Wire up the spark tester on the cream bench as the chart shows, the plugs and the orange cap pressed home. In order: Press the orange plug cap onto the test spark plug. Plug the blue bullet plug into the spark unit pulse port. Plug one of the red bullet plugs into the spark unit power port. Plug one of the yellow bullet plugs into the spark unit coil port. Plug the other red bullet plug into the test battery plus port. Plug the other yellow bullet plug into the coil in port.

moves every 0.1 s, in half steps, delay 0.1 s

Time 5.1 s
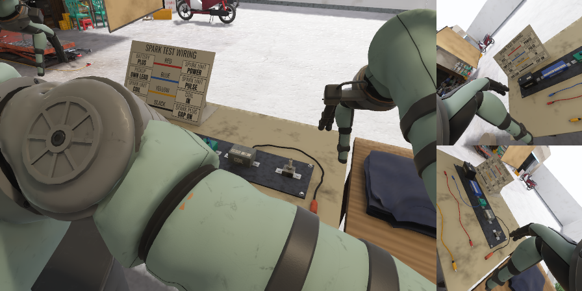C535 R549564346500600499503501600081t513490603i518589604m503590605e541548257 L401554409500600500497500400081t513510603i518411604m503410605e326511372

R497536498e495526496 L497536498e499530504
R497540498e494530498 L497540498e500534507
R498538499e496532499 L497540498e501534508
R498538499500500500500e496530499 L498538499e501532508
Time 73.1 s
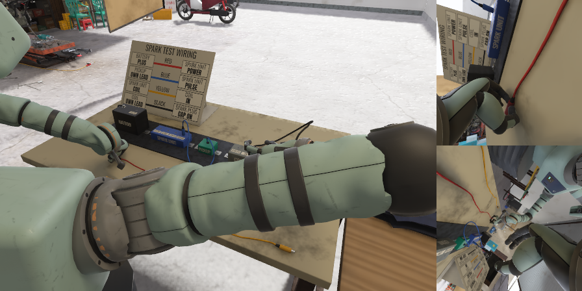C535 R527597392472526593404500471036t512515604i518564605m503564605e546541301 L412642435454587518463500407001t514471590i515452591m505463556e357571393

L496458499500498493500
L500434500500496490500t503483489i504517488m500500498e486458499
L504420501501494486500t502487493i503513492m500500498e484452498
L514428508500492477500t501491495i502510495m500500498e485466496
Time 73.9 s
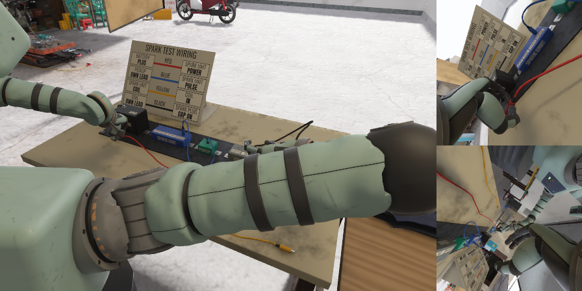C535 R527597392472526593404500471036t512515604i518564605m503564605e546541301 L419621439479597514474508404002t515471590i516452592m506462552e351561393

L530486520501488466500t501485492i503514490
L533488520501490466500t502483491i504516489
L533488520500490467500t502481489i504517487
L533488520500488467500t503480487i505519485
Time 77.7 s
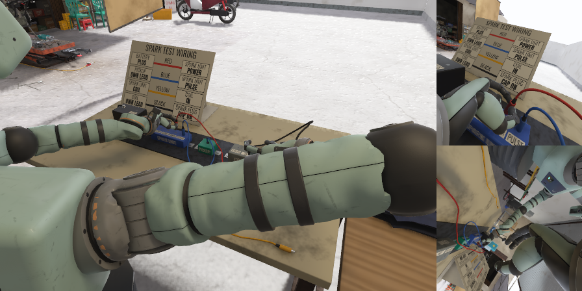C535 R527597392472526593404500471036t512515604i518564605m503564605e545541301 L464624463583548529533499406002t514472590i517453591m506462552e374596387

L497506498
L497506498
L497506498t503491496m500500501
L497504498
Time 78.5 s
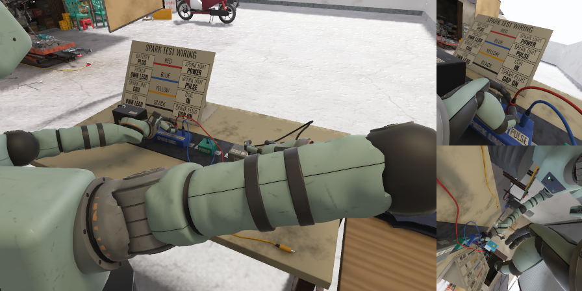C535 R527597392472526593404500471036t512515604i518564605m503564605e545541301 L463627463583548528533498406002t515472590i518453591m506462552e374597386

Lt503482490i502517487
Lt504480488i504518485
Lt504479487i505519484
hold
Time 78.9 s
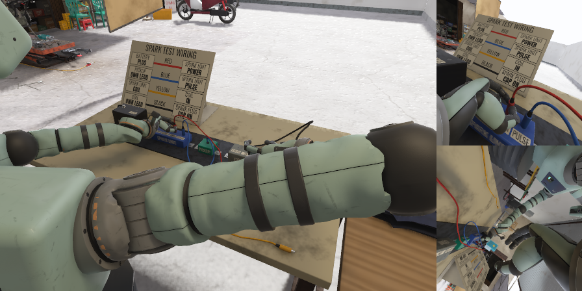C535 R527597392472526592404500471036t512515604i518564605m503564605e545541301 L463627463583548529533499406002t515472590i516453591m506462553e373597386

hold
L498502496
L499506494
L500510493
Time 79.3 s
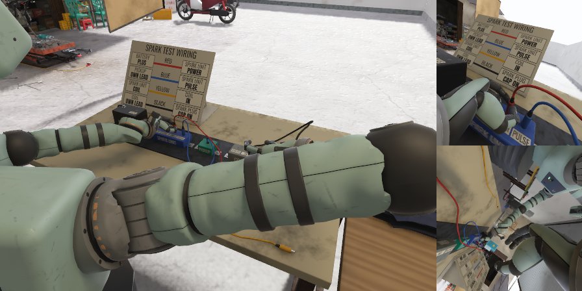C535 R527597392472526593404500471036t512515604i518564605m503564605e545541301 L463628463583548529533499406002t516471590i516453591m506462553e374598386

L499512494t502481489
L499514494
L499516494
L499518494
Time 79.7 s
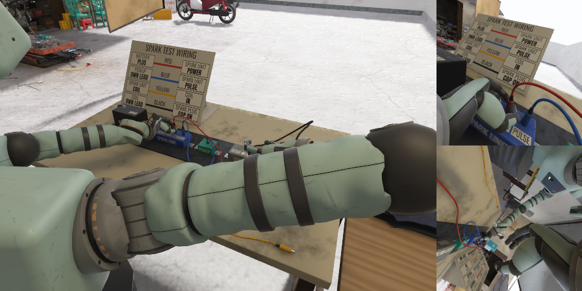C535 R527597392472526593404500471036t512515604i518564605m503564605e546541301 L463629463583548529533499406000t517470589i516452591m506462553e375598386

L497516498t500483489i504519486
Lt500484490i503515491
Li503515490
Lt500483489i503516489
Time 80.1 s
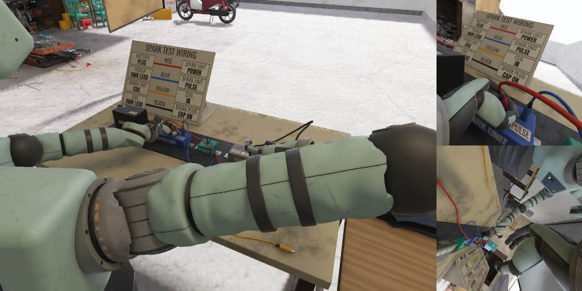C535 R527597392472526593404500471036t512515604i518564605m503564605e546541301 L464632463583548528533499406000t518466588i517458589m505462552e376599385

Lt501482487i504517487
Lt501481487
Lt501480486i504517486
Li504517486
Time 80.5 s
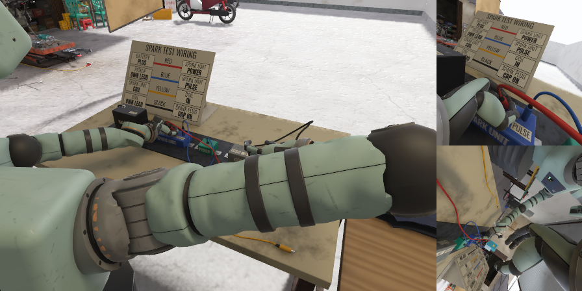C535 R527597392472526593404500471036t512515604i518564605m503564605e545541301 L464631463583548528533499406000t518466589i516459590m505462552e376599385

L492502497t500485490i503513490m500500501
L492500497t498498497i500499498m500500504
L493498500t496510501i498487501m500503507
L493496500t497513502i498484501m500501506e500492503
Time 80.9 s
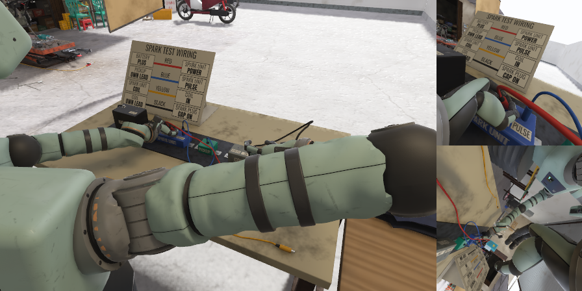C535 R527597392472526593404500471036t512515604i518564605m503564605e545541301 L464631462583548528533499406000t518465590i516458590m505462553e375599385

L494496498t497513502i498485501m500501505
Lt498509501i499493501m500500504
Lt499502499i500499500m500500504
Li500501500
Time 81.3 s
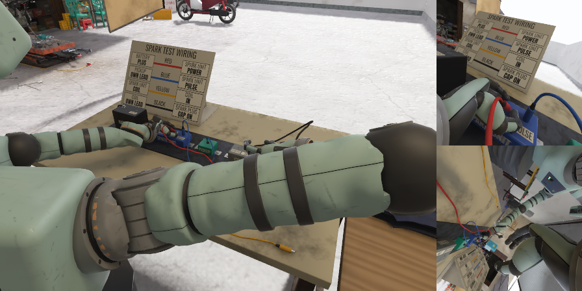C535 R527597392472526592404500471036t512515604i518564605m503564605e545541301 L463631463583548529533498406014t514480591i514442591m505464560e375599386

hold
Lt500499500
hold
hold
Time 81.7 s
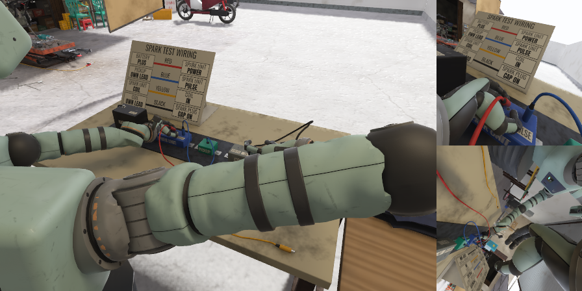C535 R527597392472526593404500471036t512515604i518564605m503564605e545541301 L463631463583548529533498406013t514479590i514443591m505463562e375599386

hold
hold
hold
hold
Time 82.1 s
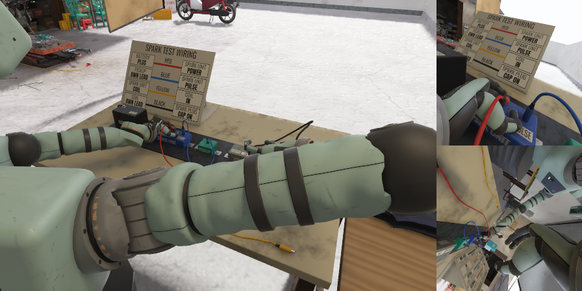C535 R527597392472526593404500471036t512515604i518564605m503564605e545541301 L463631463583548529533498406013t514478591i514443591m505463562e375599386

hold
hold
hold
hold
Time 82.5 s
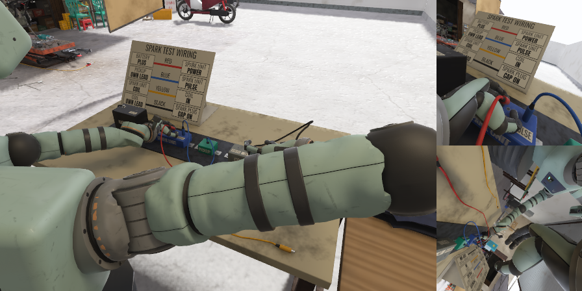C535 R527597392472526593404500471036t512515604i518564605m503564605e545541301 L463631463583548529533498406013t514478591i514443591m505463562e375599386

hold
hold
hold
hold
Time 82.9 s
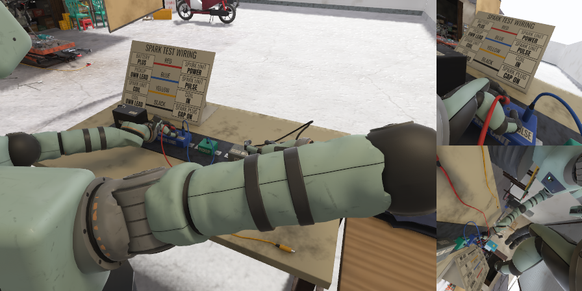C535 R527597392472526593404500471036t512515604i518564605m503564605e545541301 L463631463583548529533498406013t514478591i514443591m505463562e375599386

hold
hold
Li500501500
Lt501496500i501505500
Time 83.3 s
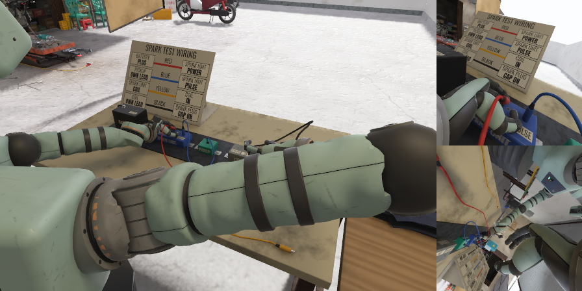C535 R527597392472526593404500471036t512515604i518564605m503564605e545541301 L463631463583548529533498406013t514478591i514443591m505463562e375599386

hold
Lt500496500i500505500
Li500505500
Lt500498500i500505500
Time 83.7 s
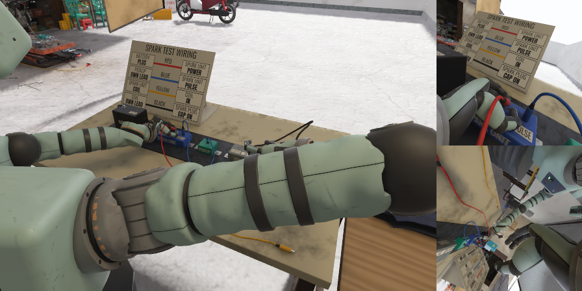C535 R527597392472526593404500471036t512515604i518564605m503564605e545541301 L463631463583548529533498406006t515474591i515448591m505463562e375599386

Lt500498500i500505500
Lt500498500i500505500
Lt500497500i500505500
Lt500499500i500500499
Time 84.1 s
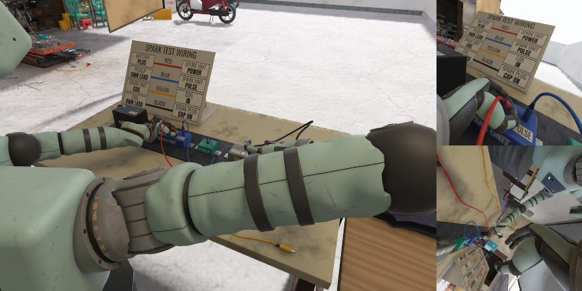C535 R527597392472526593404500471036t512515604i518564605m503564605e545541301 L463631463583548529533498406002t514472591i515453592m505463562e375599386

Lt500498498i500503498m500500499
Lt501496498i501504498m500500497
hold
Lt500497499m500500497
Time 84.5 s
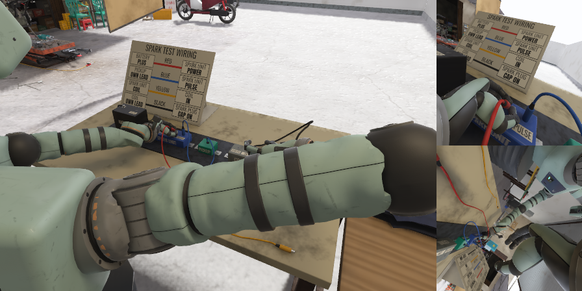C535 R527597392472526593404500471036t512515604i518564605m503564605e545541301 L463631463583548529533498406000t515471590i516456591m505463560e375599386

Lm500500497
Lt500498499
hold
Lt500498499i500501500
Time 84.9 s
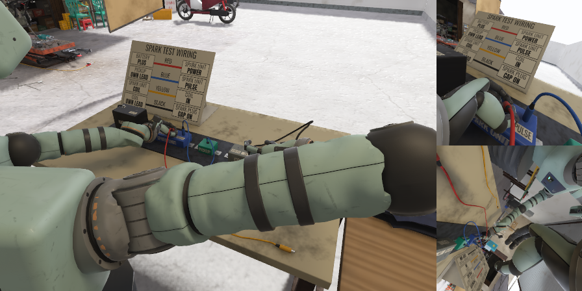C535 R527597392472526593404500471036t512515604i518564605m503564605e545541301 L463631463583548529533498406000t515470590i516457590m506463557e375599386

hold
hold
L492488491500500503500t500498500i500502500
L483476479500502507500
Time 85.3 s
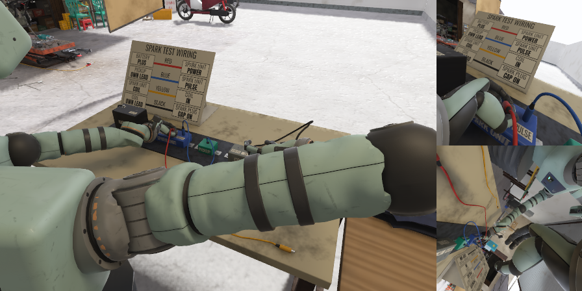C535 R527597392472526593404500471036t512515604i518564605m503564605e545541301 L463631462583548529533499406000t515469590i516458591m506463557e374598386

L474470472497502513500t500497499i500502499
L466472466496504522500t500496499i500502499
L464478465495506529500i500503498m500500499
L465484470494508534500i501503498e472458516
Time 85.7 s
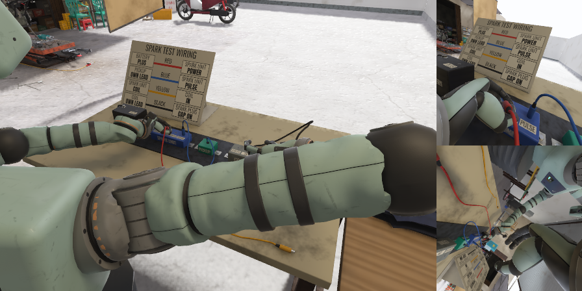C535 R527597392472526593404500471036t512515604i518564605m503564605e545541301 L458627457578557527532501405000t515468590i516458591m506463557e366596388

L467490474494508534500t501496498m500499498e481456515
L467494474493506535500
L468494476493506535500i500503498
L468494476493508535500
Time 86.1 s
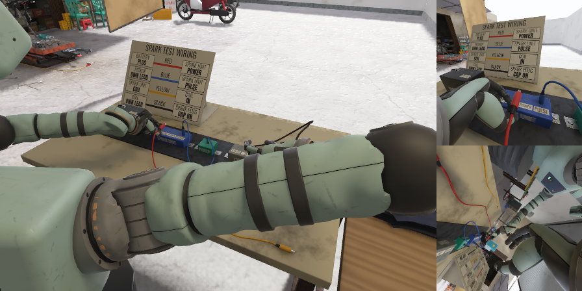C535 R527597392472526593404500471036t512515604i518564605m503564605e545541301 L450625451562576521527504404000t515467590i517459591m506463555e360588391

L471494478496506532500
L481496488498504519500
L494498495498502506500
L498498499
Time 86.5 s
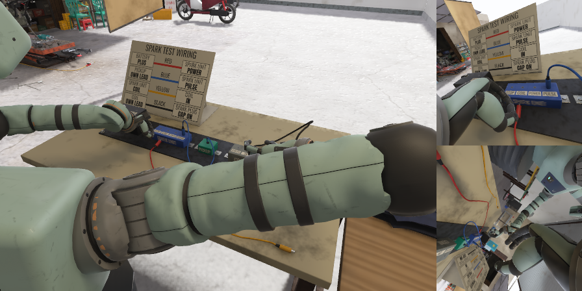C535 R527597392472526593404500471036t512515604i518564605m503564605e545541301 L444625447546588516521507403000t515467590i516459591m506462554e358583392

Lt500498499i500502499
Lm500500501
Lt500499500i500501500m500501502
L498494499502502501500
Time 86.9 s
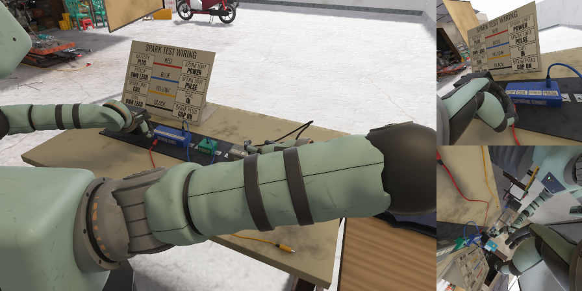C535 R527597392472526593404500471036t512515604i518564605m503564605e545541301 L444626447545588515521506402000t514467590i516458591m506462555e359583392

L500490500501506506500t500499499
L500484500501510511500m500500501e507500500
L502476501503518515500e508504499
L502470504504524521500e511502499
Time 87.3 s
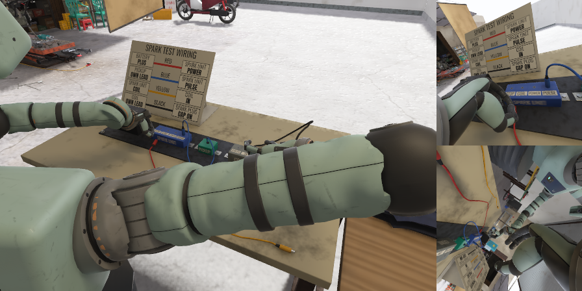C535 R527597392472526593404500471036t512515604i518564605m503564605e545541301 L444624448541590514516508402000t514468590i516458591m506463556e359582392

L502462504505530526500e516498499
L502458504505538529500e517498501
L501454506506544532500t501498500e517496501
L499450504509550535500e519496502
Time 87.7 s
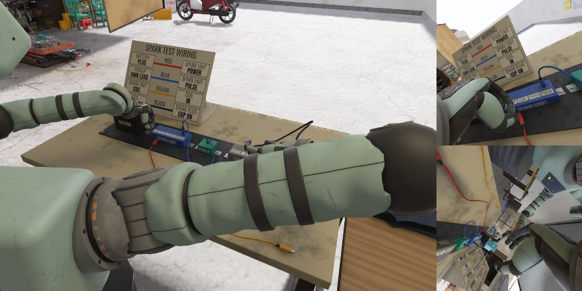C535 R527597392472526593404500471036t512515604i518564605m503564605e546541301 L445616449523597508486512402000t514468590i516458591m506463557e363581392

L498448503509556535500i500502499e520496500
L493448502510560533500t500498499e518494499
L492448501511566531500e518494499
L492450501514568528500e521494499
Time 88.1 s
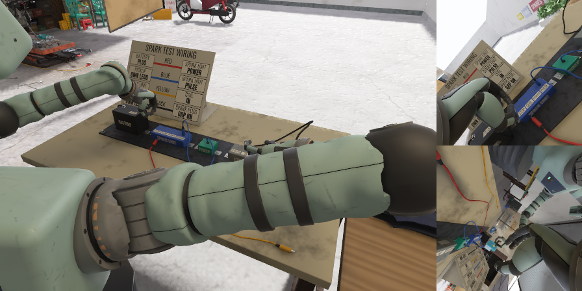C535 R527597392472526593404500471036t512515604i518564605m503564605e545541301 L444605450501599510442509419000t515468590i516458591m506463557e366580392

L493452502516570525500e521496499
L493454502520570520500e518496499
L492458504522566517500e517496498
L495460504523562513500e517494498
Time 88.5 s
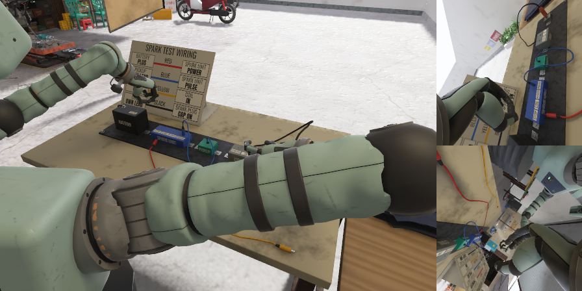C535 R527597392472526592404500471036t512515604i518564605m503564605e545541301 L442596452493597523411504456000t514467590i516458591m506463557e369579392

L496466502521558509500e516494499
L496472502521552506500e513496500
L499474502520544503500e511496499
L500478500517534501500e511496499
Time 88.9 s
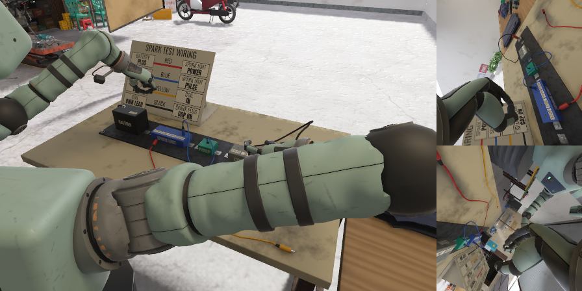C535 R527597392472526593404500471036t512515604i518564605m503564605e545541301 L442588453502591542400501504000t514467590i516458591m506463557e372578392

L500484500513524500500e508496499
L498488499508514499500e506498499
hold
L497496498502502501500
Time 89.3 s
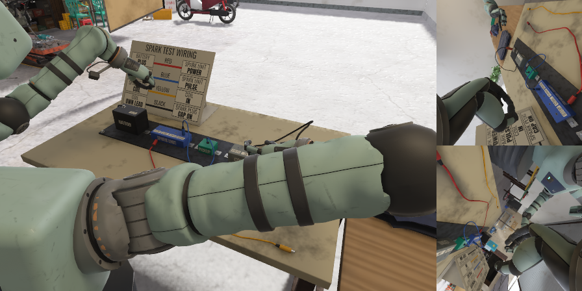C535 R527597392472526593404500471036t512515604i518564605m503564605e545541301 L443585454510587548402500520000t514467590i516458591m506463557e372578392

hold
hold
L498524496t500499499i500501499
L498552496t500504500i500495500m500500502
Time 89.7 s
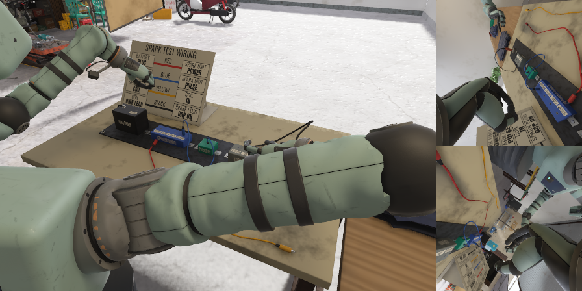C535 R527597392472526593404500471036t512515604i518564605m503564605e545541301 L443586454510587549402499521000t514467590i516458591m506463557e372580392

L497572498t500510501i499486501
L497586498t500512500i498483500
L497592498501500498500t500511500m500500504
L497592498t500506500
